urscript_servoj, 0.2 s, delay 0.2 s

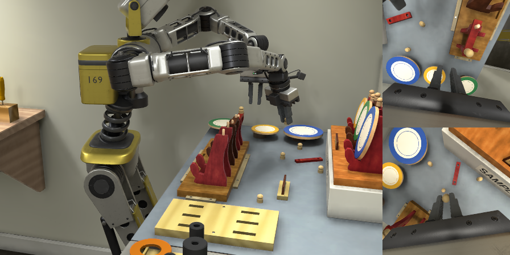R joints 99 2 -109 67 -82 60 27, 546 67 155, 25 19 -95, 62 -78 0, 17. L joints 115 44 -119 102 -74 75 130, 449 207 182, 0 0 -100, -98 21 0, 20. Torso joints 438. Base. Camera 296 -1525 640, -5 95 -31, 100 5 0
servoj([1.7344, 0.0288, -1.9030, 1.1687, -1.4324, 1.0546, 0.4631]) # right
rq_move(217) # right
servoj([2.0037, 0.7638, -2.0833, 1.7787, -1.2974, 1.3156, 2.2621]) # left
rq_move(209) # left
set_torso([0.438])
set_base([0.000, 0.000, 0.0000])

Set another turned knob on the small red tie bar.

servoj([1.8728, 0.0473, -1.8784, 1.5133, -1.4691, 1.0782, 0.7882]) # right
rq_move(255) # right
servoj([1.9140, 0.8106, -2.0994, 1.5631, -1.3252, 1.3029, 2.0198]) # left
set_base([0.000, 0.000, 0.0001])
